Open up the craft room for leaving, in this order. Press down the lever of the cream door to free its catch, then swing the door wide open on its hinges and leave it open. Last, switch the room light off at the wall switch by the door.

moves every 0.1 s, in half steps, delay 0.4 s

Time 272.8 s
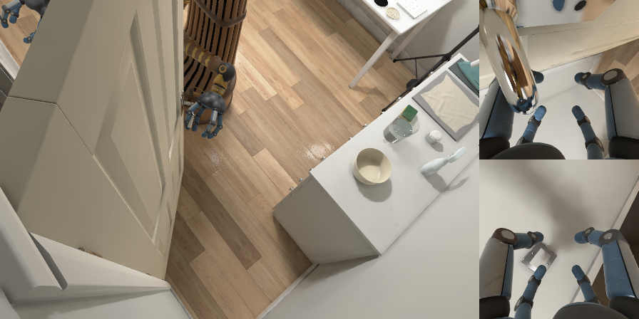C566 R327769481437558448564500423090t500445679i554500678m500554678r446500678e339697611 L509818411465546418463574557090t500555679i555501679m500445679r445500679e457795544

L542498486498508501500e568520488
L537496486498506501500e574520497
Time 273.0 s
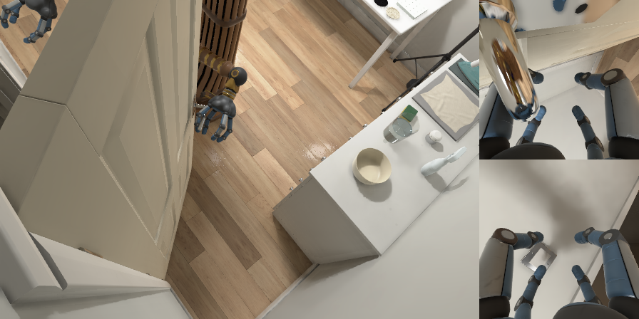C566 R327769480437558448564500423090t500445679i554500678m500554678r446500678e339697611 L519818409461545420466574558090t500555679i554500679m500445679r445500679e470802538

L538498487498506501500e564514494
L535498486498506501500e543502477
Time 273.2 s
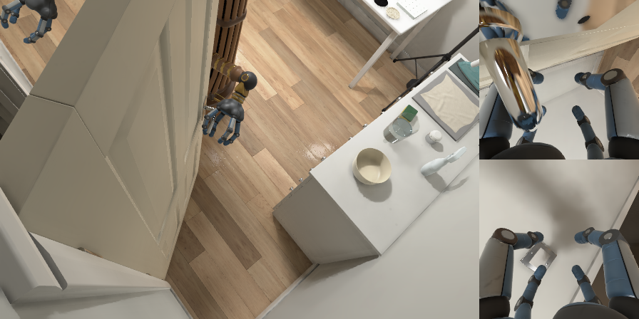C566 R327769480437558448564500423090t500445679i554500678m500554678r446500678e339697611 L526818406457545422469574560090t500555679i554500679m500445679r445500679e482805534

L537498484497506499500
L538498483497506499500
